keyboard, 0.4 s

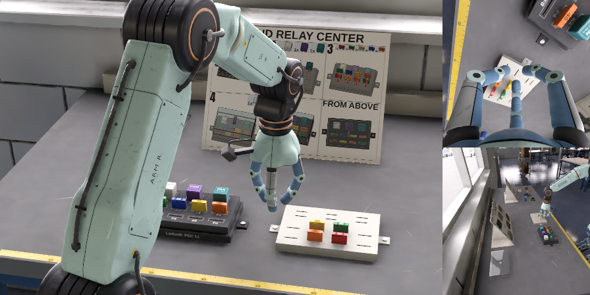R 82 750 1185, -1 100 0, 22 0 97, 24, tips 0 -20 146, 17 10 146, -17 10 146. Base. Camera 844, -1 47 88, 100 3 0

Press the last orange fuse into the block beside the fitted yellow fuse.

> d66 f22 s23
